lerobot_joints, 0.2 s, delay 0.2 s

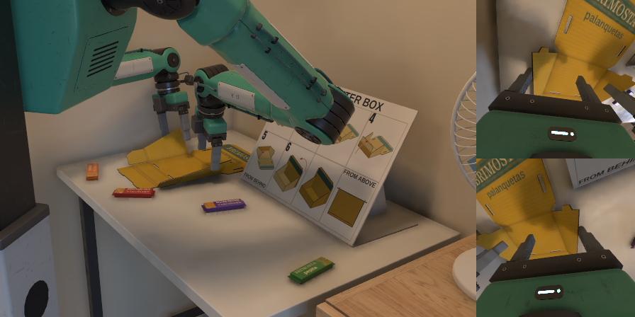R joints 38 34 -61 98 -135 79 -73, 561 -143 63, 17 12 -98, -78 -59 -21, 91. L joints 47 -7 -30 45 29 -91 -6, 688 -6 62, -11 -18 -98, -53 -82 21, 90. Torso joints 762. Base. Camera -785 -590 594, 90 25 -36, 27 -96 1
{"right_j1.pos": 38.3, "right_j2.pos": 33.5, "right_j3.pos": -61.4, "right_j4.pos": 98.3, "right_j5.pos": -135.3, "right_j6.pos": 78.9, "right_j7.pos": -73.4, "right_grip.pos": 82, "left_j1.pos": 47.1, "left_j2.pos": -7.2, "left_j3.pos": -30.0, "left_j4.pos": 45.3, "left_j5.pos": 29.1, "left_j6.pos": -91.2, "left_j7.pos": -6.2, "left_grip.pos": 82, "t1.pos": 761.6, "forward.pos": 0.0, "left.pos": 0.0, "turn_left.pos": 0.0}

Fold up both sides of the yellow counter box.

{"right_j1.pos": 38.4, "right_j2.pos": 33.6, "right_j3.pos": -60.6, "right_j4.pos": 99.7, "right_j5.pos": -134.5, "right_j6.pos": 76.2, "right_j7.pos": -78.7, "right_grip.pos": 45, "left_j1.pos": 46.7, "left_j2.pos": -7.0, "left_j3.pos": -29.3, "left_j4.pos": 47.8, "left_j5.pos": 32.3, "left_j6.pos": -95.3, "left_j7.pos": -10.9, "left_grip.pos": 35, "t1.pos": 761.0, "forward.pos": 0.1, "left.pos": 0.2, "turn_left.pos": 0.0}
